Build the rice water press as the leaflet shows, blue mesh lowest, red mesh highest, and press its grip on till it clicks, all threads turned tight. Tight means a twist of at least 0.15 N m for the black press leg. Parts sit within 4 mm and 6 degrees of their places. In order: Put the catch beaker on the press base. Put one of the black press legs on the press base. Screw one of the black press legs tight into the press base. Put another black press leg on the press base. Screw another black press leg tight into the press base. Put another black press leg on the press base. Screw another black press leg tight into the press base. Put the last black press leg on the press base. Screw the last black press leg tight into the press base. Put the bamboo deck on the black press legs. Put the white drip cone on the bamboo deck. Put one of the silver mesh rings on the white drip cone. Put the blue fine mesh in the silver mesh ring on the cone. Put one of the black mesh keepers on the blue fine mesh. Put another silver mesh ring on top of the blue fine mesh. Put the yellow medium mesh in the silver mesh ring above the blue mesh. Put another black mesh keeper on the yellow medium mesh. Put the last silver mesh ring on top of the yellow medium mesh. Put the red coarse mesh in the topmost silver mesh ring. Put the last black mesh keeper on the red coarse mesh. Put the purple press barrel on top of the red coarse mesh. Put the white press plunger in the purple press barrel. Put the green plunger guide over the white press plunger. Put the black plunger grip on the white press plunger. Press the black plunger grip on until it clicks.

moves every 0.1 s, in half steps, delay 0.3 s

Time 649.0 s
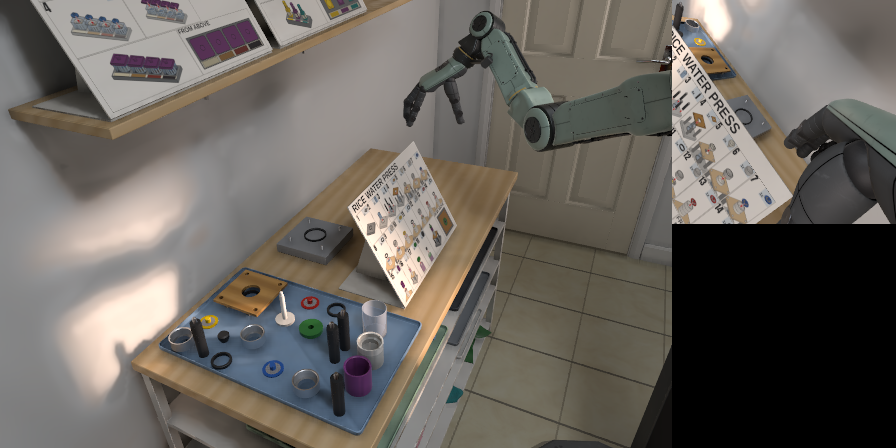C532 R563631586500600500400500508115t519487648i527625649m505626650r484626645e614611514

hold
B501500497
B505500489
R500500500 B511500479
B516500469
R499502502 B520499459
B523499451
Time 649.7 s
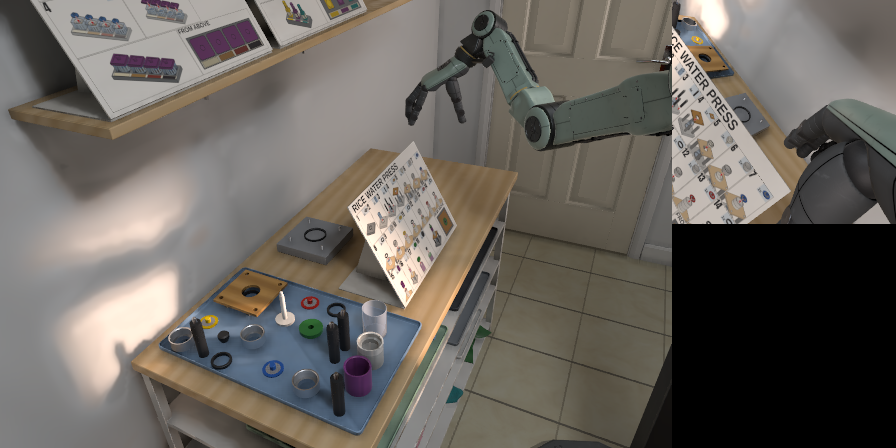C532 R565630588500600500401500510115t519487648i527625649m505626650r484626645e614611515

B526499447
R502500499 B528498443
R500500500 B530498438
B531498439
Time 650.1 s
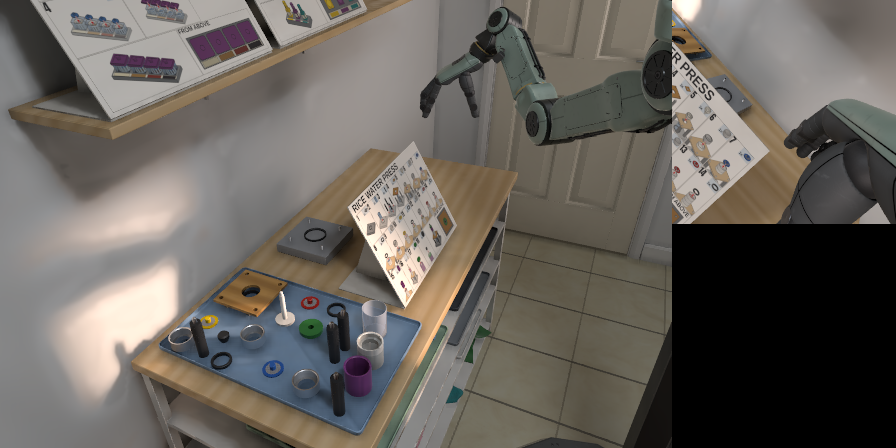C532 R578631601500600500403500523115t519487648i527625649m505626650r484626645e617610521

B530498441
R500500500 B528498443
B526499447
B523499454
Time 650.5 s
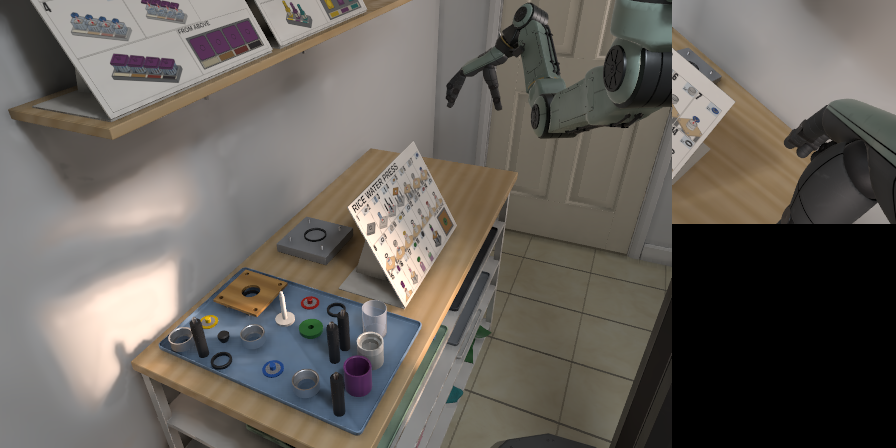C532 R598631615500600500409500541115t519487648i527625649m505626650r484626645e622610529

B520499460
B515499469
R499500499 B510499480
R499498499 B505500490
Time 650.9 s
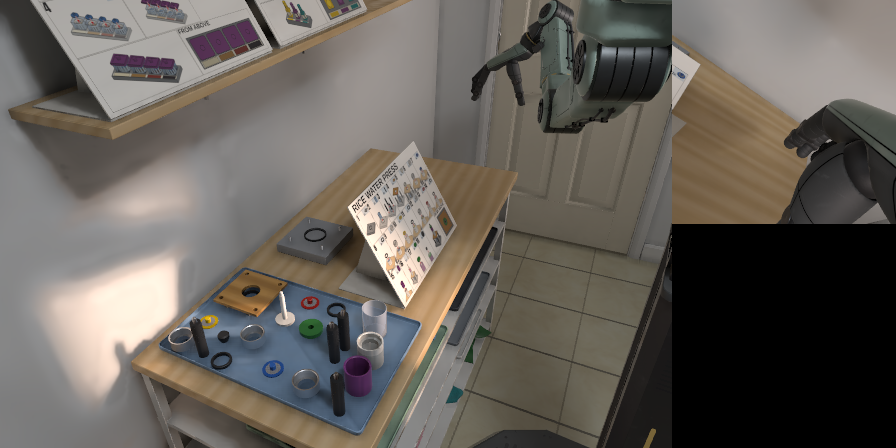C532 R618631624500600500416500555115t519487648i527625649m505626650r484626645e628610535

R497498497
hold
hold
hold
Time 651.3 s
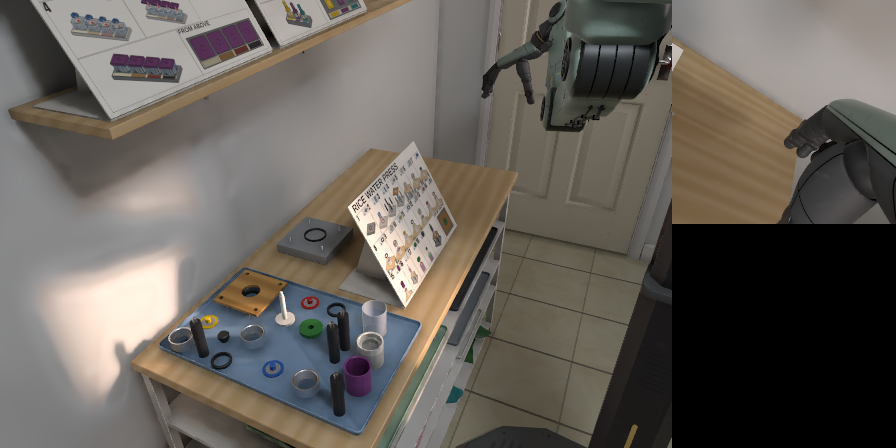C532 R624631626500600500419500559115t519487648i527625649m505626650r484626645e630610538

hold
R500506500
R499520499e500518500
R499534499e500536500
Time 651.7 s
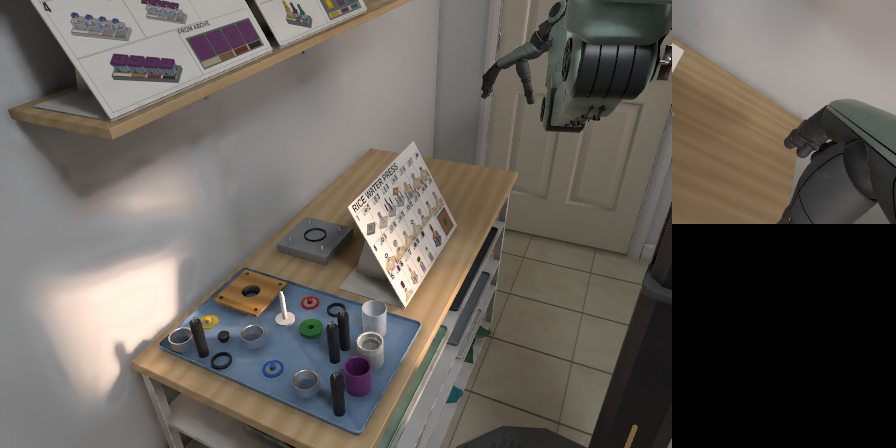C532 R624631626500600500419500559115t519487648i527625649m505626650r484626645e630611538

R500544500e500544500
R501542501e500542500
R500532500e501536501
R499514499e500520503
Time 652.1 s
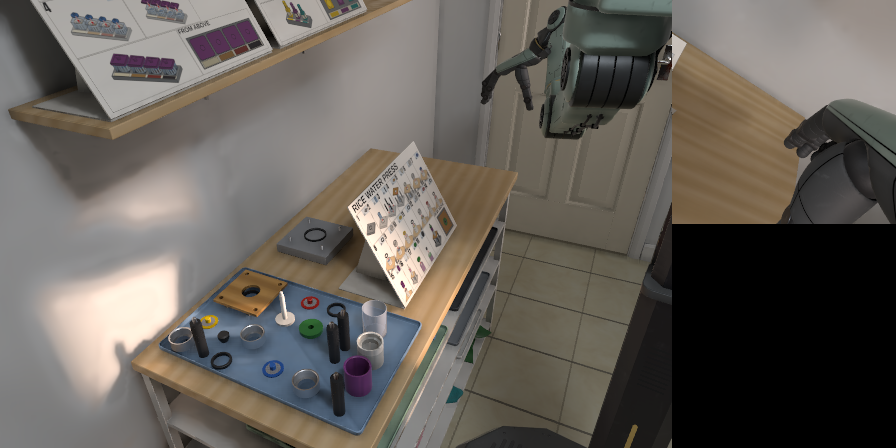C532 R624636626500600500419500559115t519487648i527625649m505626650r484626645e630615537

hold
hold
R501502499
hold
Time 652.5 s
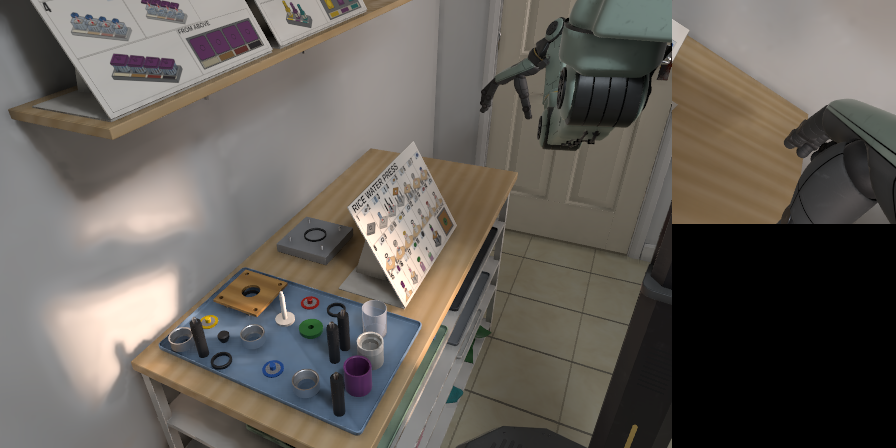C532 R624642626500600500419500559115t519487648i527625649m505626650r484626645e630622538

hold
hold
Ri501500500m501500500r500482501
Ri503500500m502500500r500449490
Rm503500500r502427457
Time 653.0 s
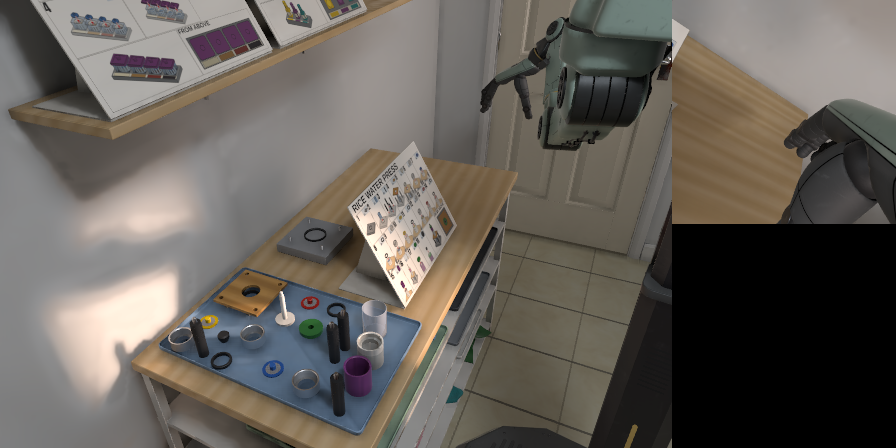C532 R624642626500600500419500559115t519487648i527625649m505626650r484626645e630622538

Rr503444438
Rr503476448
hold
Rr500501492
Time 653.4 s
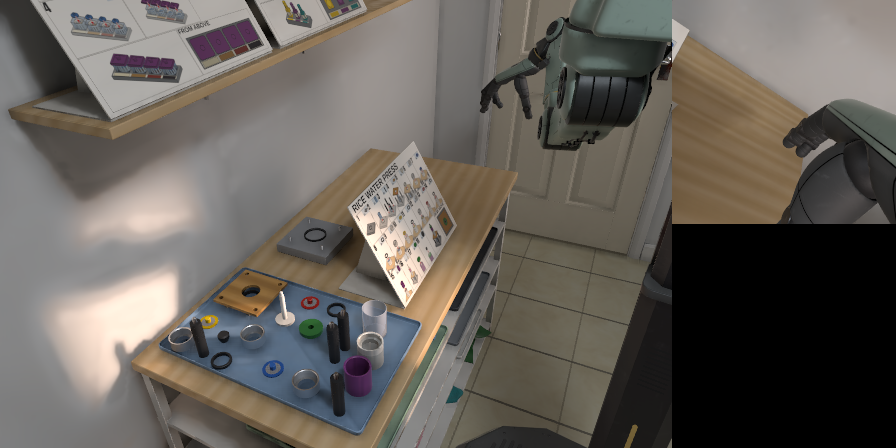C532 R624642626500600500419500559115t519487648i530625649m507626650r484572633e630622538

R497500500t500501500i500496501m500499500
R484506499500508500500t500504501i500493501m500495500r500500499
R467514493501518501500t500507501i500490501m500492500
R450530482501526501500t500510501i501490500m500490500
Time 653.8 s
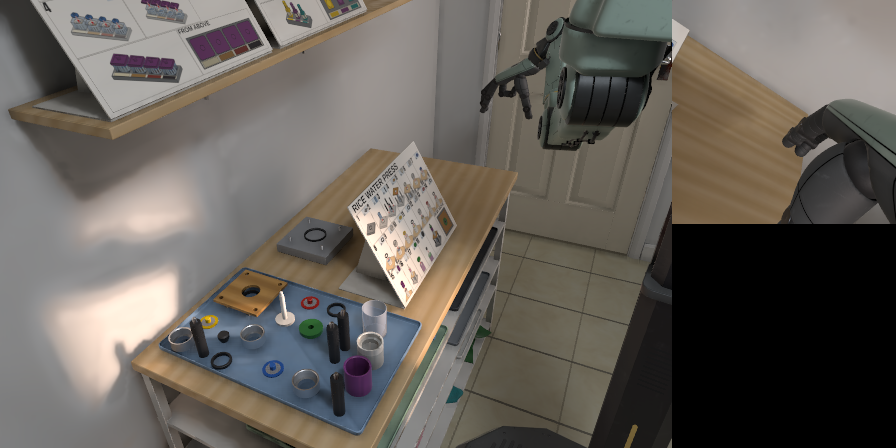C532 R624642626500600500419500559115t519487647i530625649m508626650r487548581e630622538

R439544474501530501500t500511500i501491499m500490500
R434550464503534503500t500505500i500497500m500495500
R434552456503536503500t500504500i500498500m500495500
R436552446501534501500t500503500i500498500m500499500
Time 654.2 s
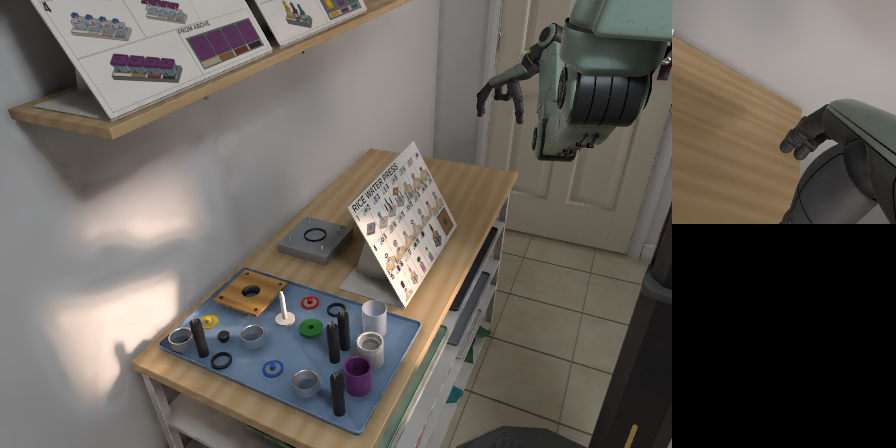C532 R617646624499600501427499569102t520494649i530614650m508618650r487548580e625630533

R436552437501532501500t500511501i500493500m500495500r500500498
R438548429501530501500t500501500i500499500m500498500r499500500
R441544423501528501500t500499500i500502500r500500501
R445540419503526500500r500500501
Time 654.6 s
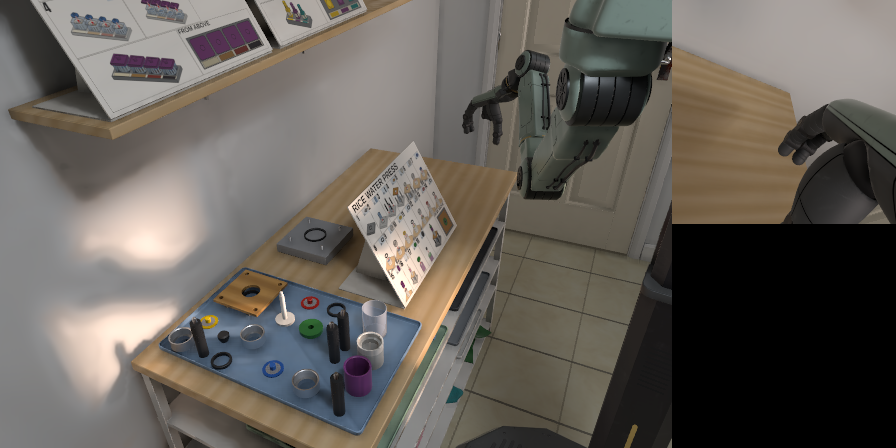C532 R603657615498600503448497585089t520502649i531609650m508611650r487548580e614648519

R448536416500524500500
R449530414500520500500
R452528412500518500500
R452524409500516500500
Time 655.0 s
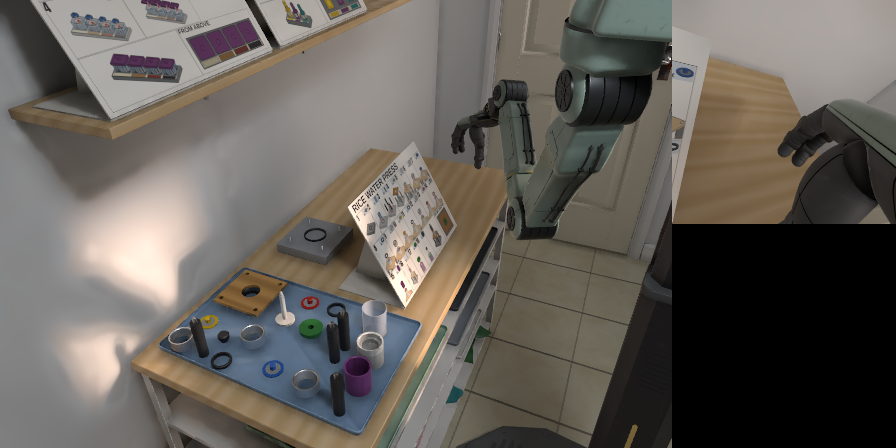C532 R590667598498600506469494595085t520504649i531608650m508609650r487548580e605662498

R453520407499512501500
R453518407497510500500
R455516409497510500500
R456512407497506500500
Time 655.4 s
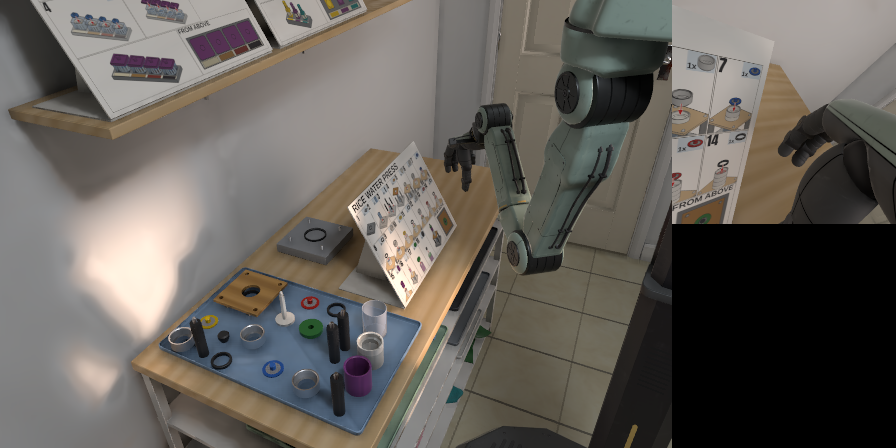C532 R579673578499600507484493598086t520503649i531609650m508609650r487548580e601669477

R455510406497504500500
R455510406
R455508406497502500500
R455506409497500500500
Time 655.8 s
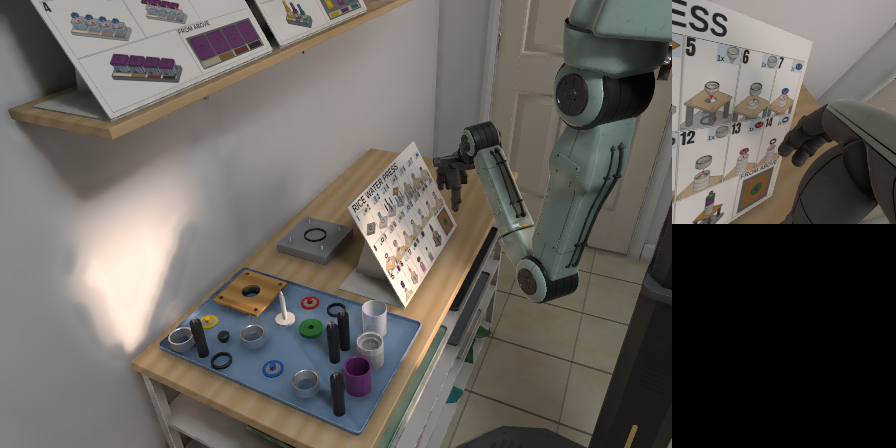C532 R569676557500600507491493599086t520503649i531609650m508609650r487548580e603672459

R455504414
R454504419496496501500
R455504423
R455502423496494499500
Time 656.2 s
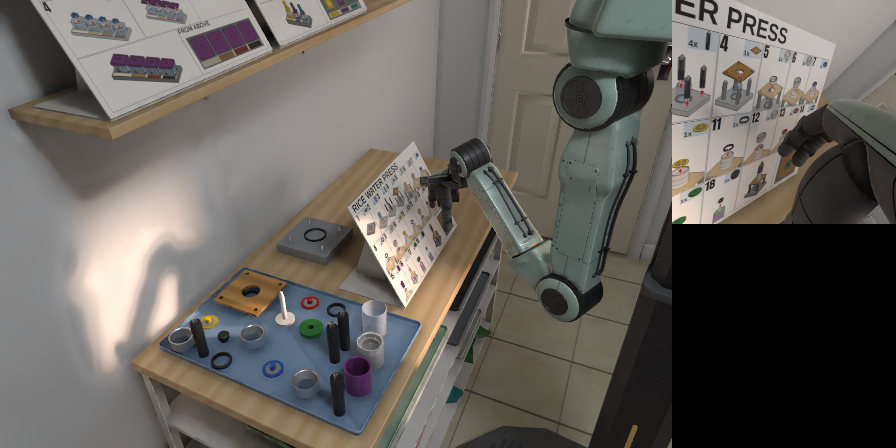C532 R560677536500600507493493600086t520503649i531609650m508609650r487548580e610672447

R452502423496492499500
R449502423494492500500
R448502421494490500500
R445502422494488500500
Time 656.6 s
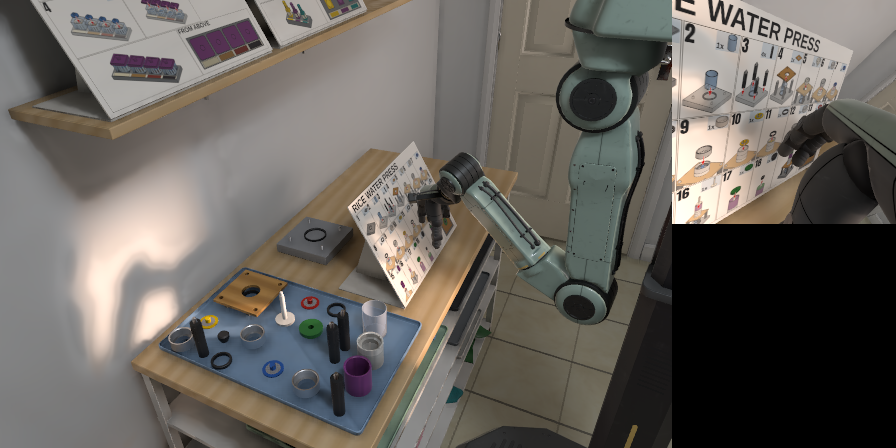C532 R550678518500600506491494599086t520503649i531609650m508609650r487548580e616671446

R438504420494486500500
R432506420494486500500
R428512422494484500500
R425516422494482500500
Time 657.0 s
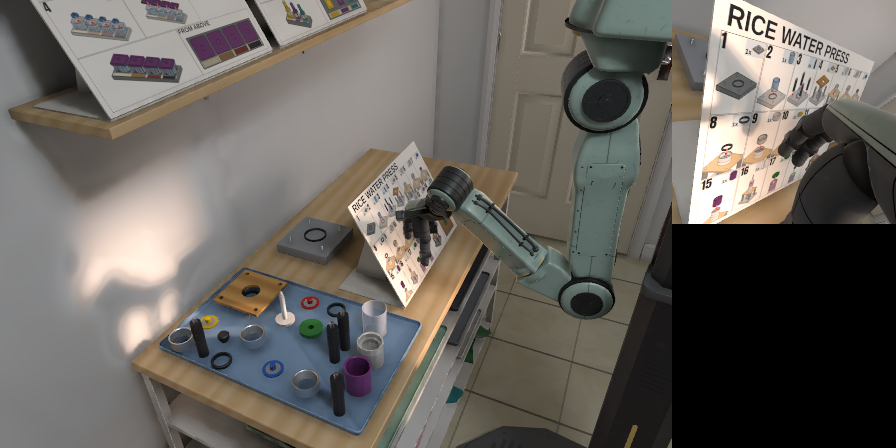C532 R540678501500600505484495599086t520503649i531609650m508609650r487548580e617672450

R427526432494482497500
R428538442494482497500
R446544458494486500500
R467546476496490501500
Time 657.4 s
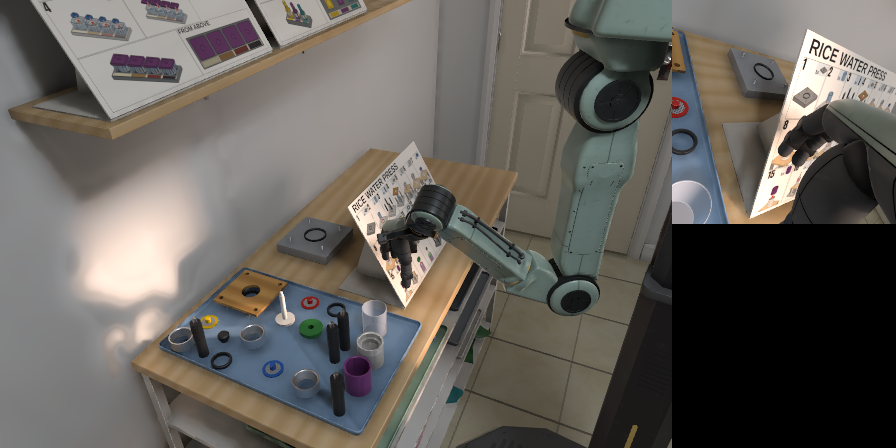C532 R525680484499600503473497596086t520503649i531609650m508609650r487548580e609672453

R486534492
hold
hold
hold
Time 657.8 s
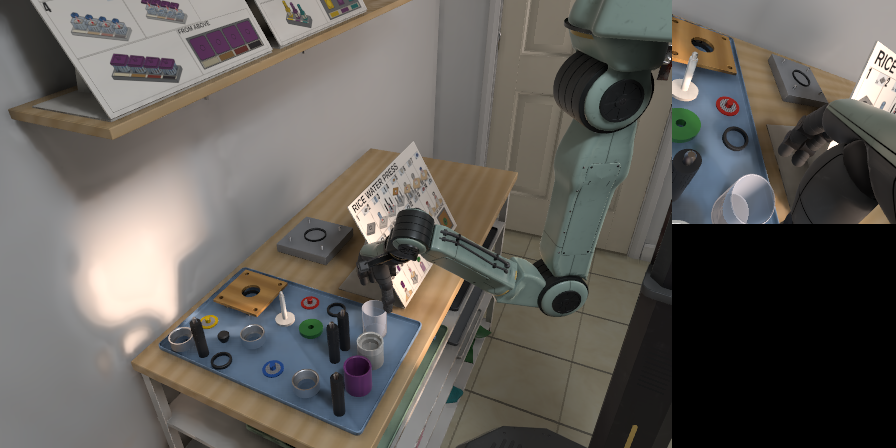C532 R514689474500600501464499593086t520503649i531609650m508609650r487548580e604672453

hold
R493512496t500501500i500498500m500498500
R489526492t500504500i500495500m500495500
R493538493
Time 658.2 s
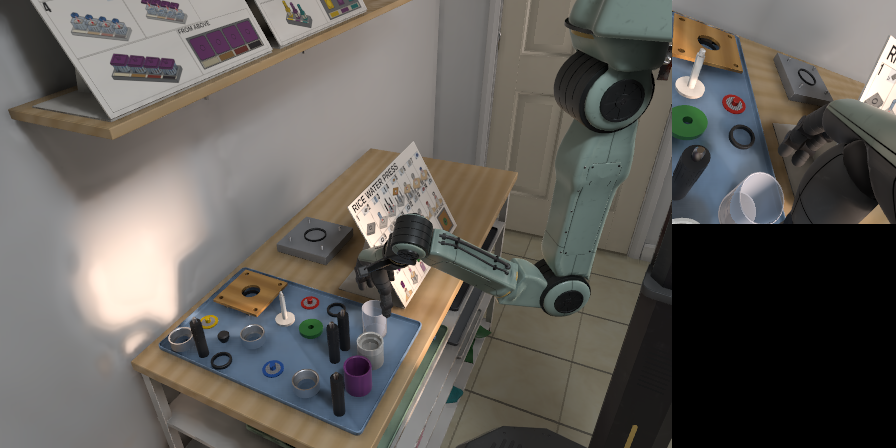C532 R513691474500600500463500593086t520503649i531609650m508609650r487548580e605672453

R497546497t500504500i500495500m500495500
R500540500t500504500i500495500m500495500
R501526501i500495500m500495500
R500512500t500504500i500495500m500495500
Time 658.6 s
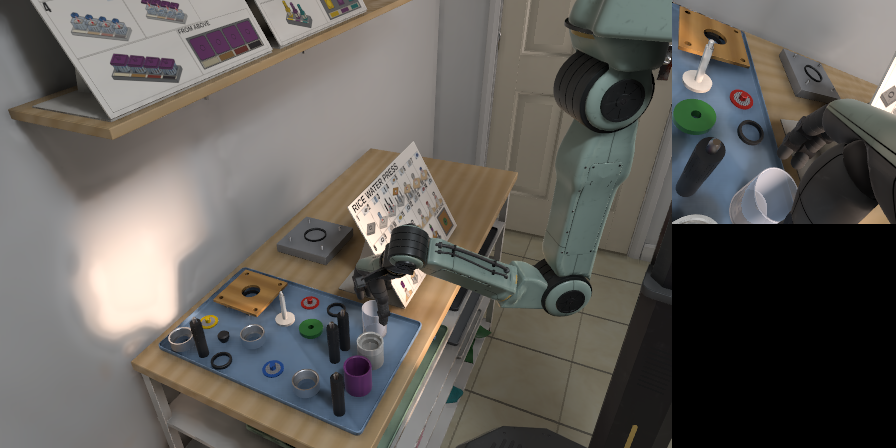C532 R512697472500600500463500593078t520507649i531604650m508604650r487548580e606672453

Rt500504500i500495500m500495500
Rt500504500i500495500m500495500
Rt500504500i500495500m500495500
Rt500504500i500495500m500495500
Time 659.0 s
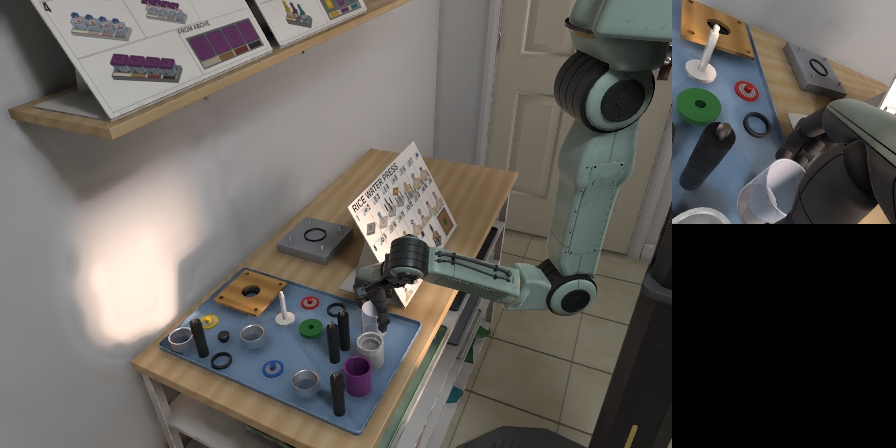C532 R512702473500600500463500593068t520511649i531598650m508598650r487548580e608672453

Rt500504500i500495500m500495500
Rt500504500i500495500m500495500
Rt500504500i500495500m500495500
Rt499500500i500495500m501500500
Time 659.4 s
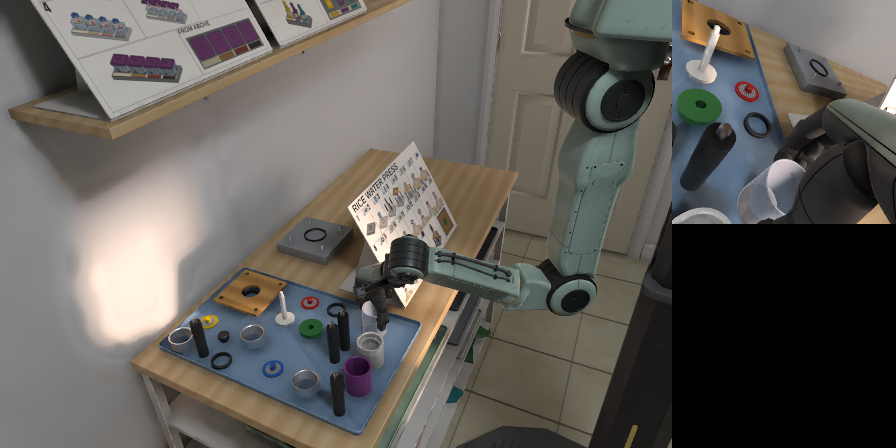C532 R512702472500600500463500593057t520516649i531592650m508592650r487548580e608672453

Rt500504499i500499499m500499499
R501496499t500509499i500498499m500497499r500500497
R500490500t501515498i499496499m499494498r500500496
R500482500i499494500
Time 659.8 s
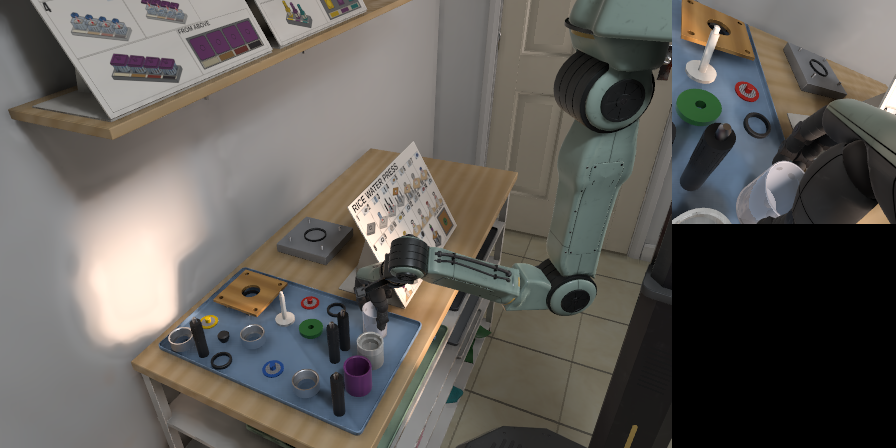C532 R512702473500600500463500593053t519516649i531587650m508589650r487548580e608672453

R500480500i499493499m500492498r500500497
R500488500r500500497
Rr500500497
Rt501513499r500501497
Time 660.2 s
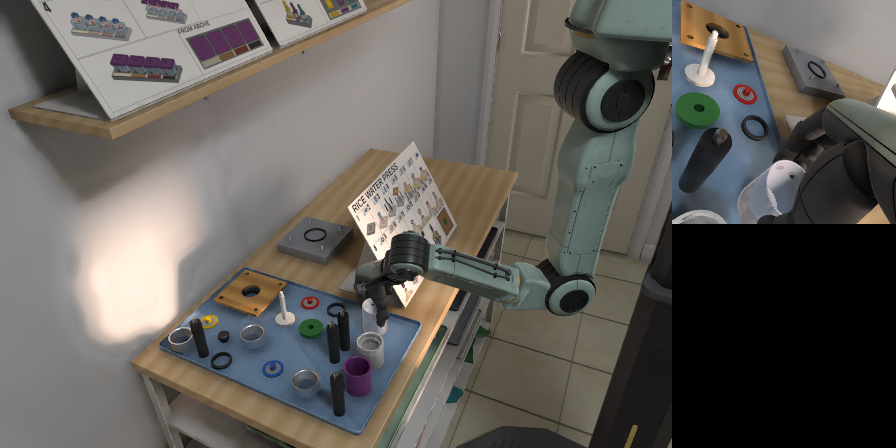C532 R512699472500600500463500593050t520519648i531588650m508589650r487548576e608672453

Rr500501497
R497496503
R480486514500504500500r500501497
R459476527500508500500
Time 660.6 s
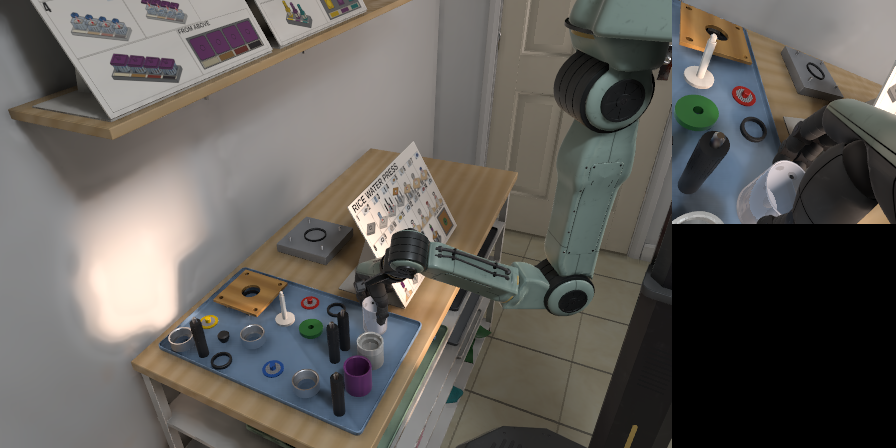C532 R512698472500600500463500593050t520519649i531587650m508588649r487549572e607672453

R440474545501514499500
R426476559501520499500t501514498r500501498
R420478568501524501500
R425480572501526501500
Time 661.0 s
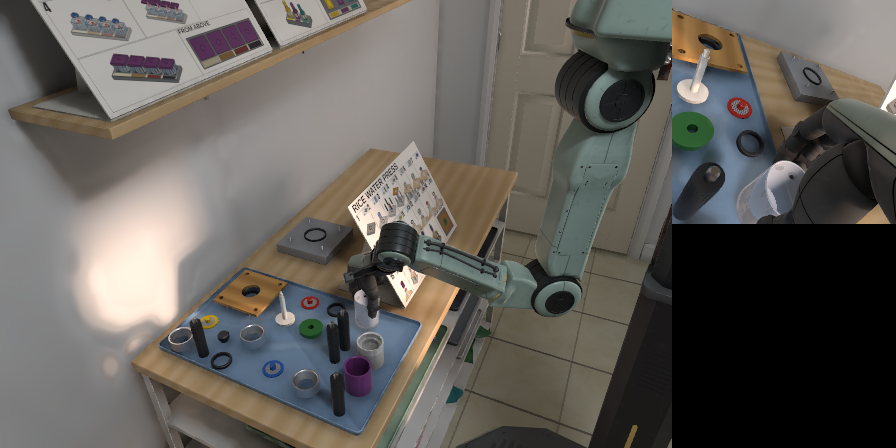C532 R506695477500600500467500594050t520518649i531587650m508588649r487550569e601672453

R430480574503530500500
R435480579503532500500
R442478586501534501500
R452478590501536501500
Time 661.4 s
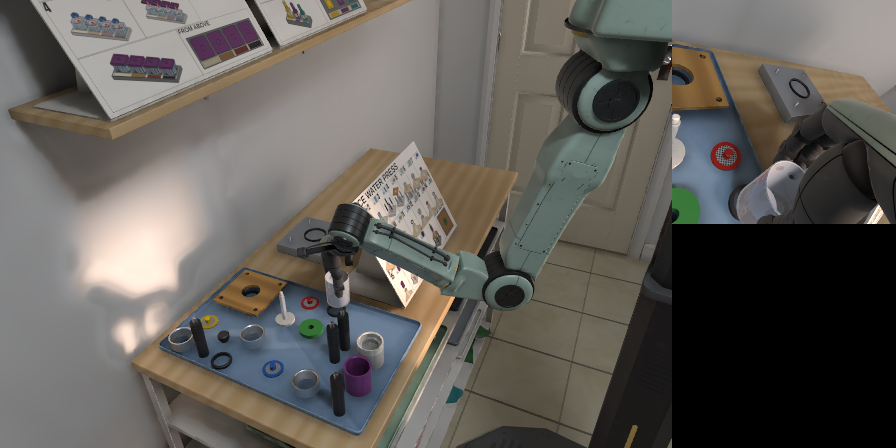C532 R489690492500600500486500599050t520519649i531587650m508588649r487551567e578669455

R462478594501536501500
R470478597501534501500
R482478599501532501500
R489480603501532501500
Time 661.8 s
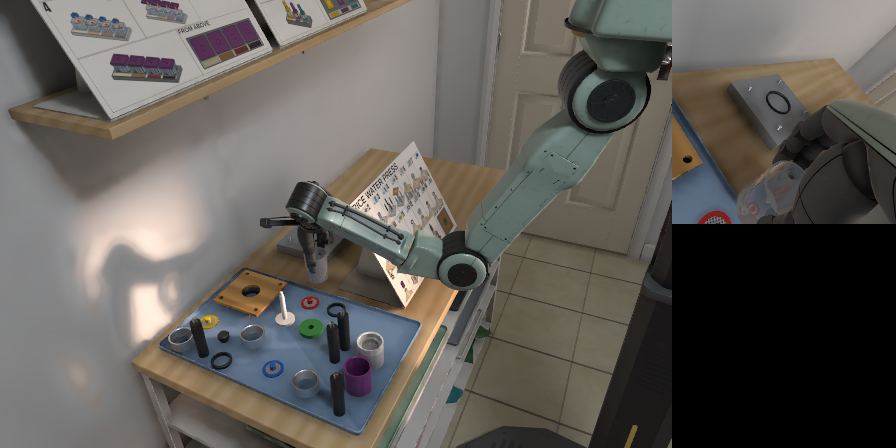C532 R476686511501600500512500599050t520519649i531587650m508588649r487551567e558660462

R496484605501530501500
R501488605500526500500
R506494603500522500500
R506500603501518501500
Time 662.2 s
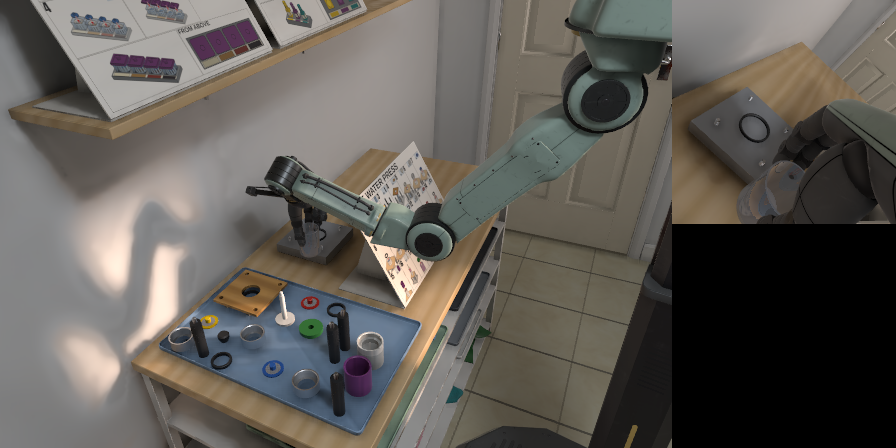C532 R472681534500600500537500593050t520519649i531587650m508588649r487551567e544649474

R506512600501514501500
R505522592501510501500
R504534562501506501500
R500538534
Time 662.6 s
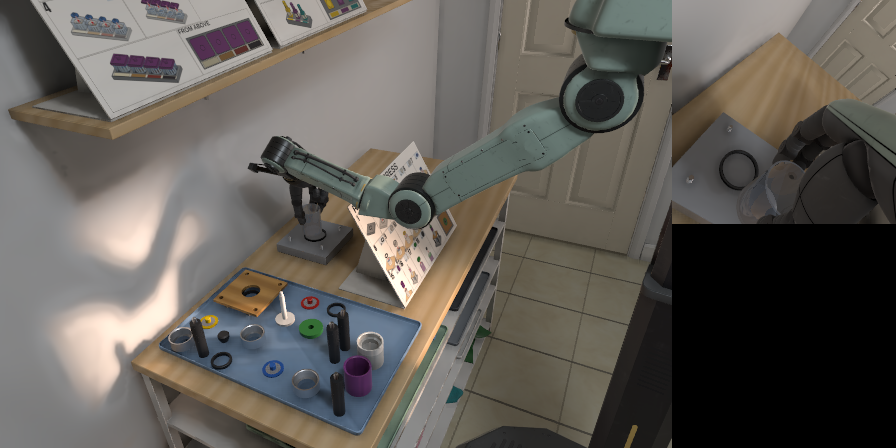C532 R473681557501600500552500586050t520519649i531587650m508588649r487551567e537637487

R500524511501500501500
R499506501
hold
hold
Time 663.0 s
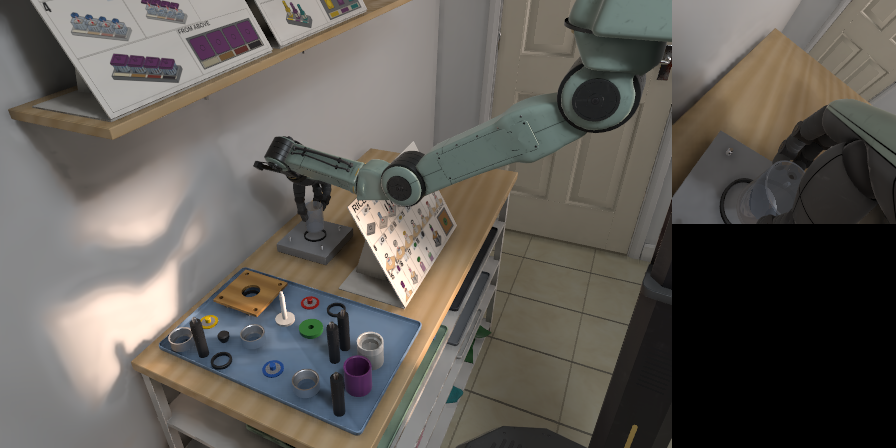C532 R474688569501600499555500583050t520519649i531587650m508588650r487551567e534629496

hold
hold
R499500499
hold
R499498499
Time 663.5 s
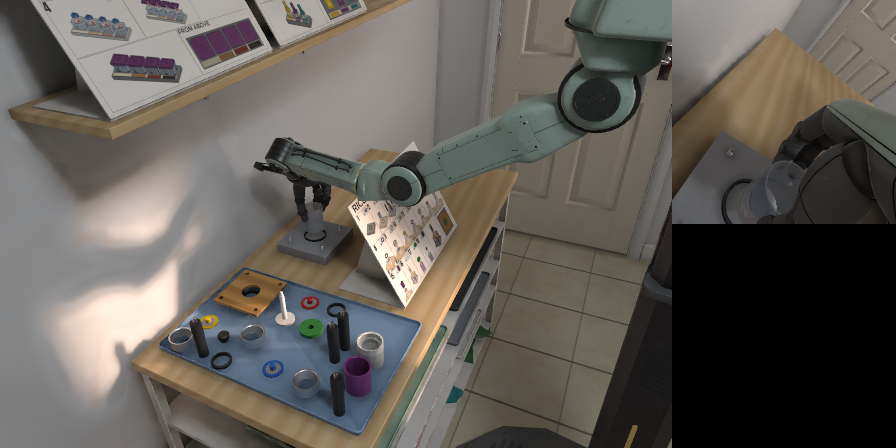C532 R474688569500600500555500583050t520519649i531587650m508588649r487551567e534629497

hold
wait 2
R502514507
R500526514
R502528513497500500500
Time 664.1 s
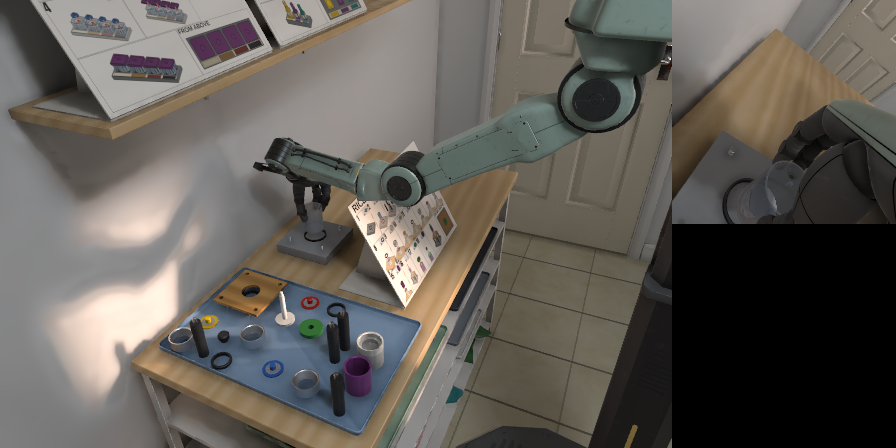C532 R473688569500600500555500584050t520519649i531587650m508588649r487551567e534629496

R502524507
R500518503
R500514500
R500508500
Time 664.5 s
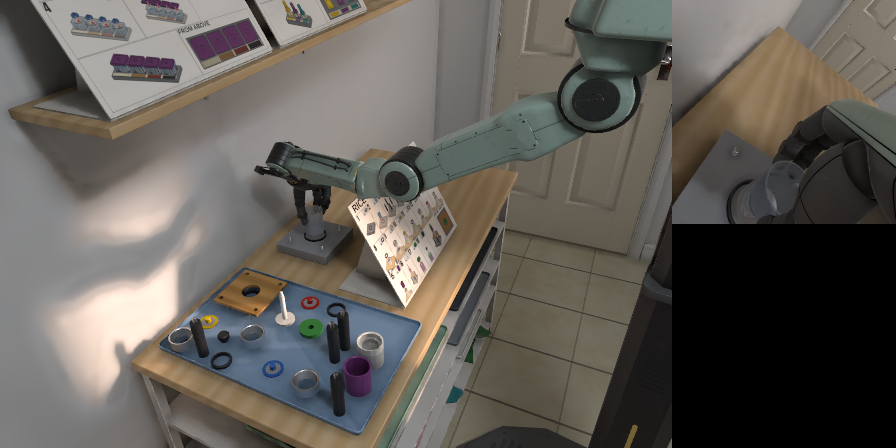C532 R473692571500600499555501584050t520519649i531587650m508588649r487551567e533626498

hold
hold
hold
hold
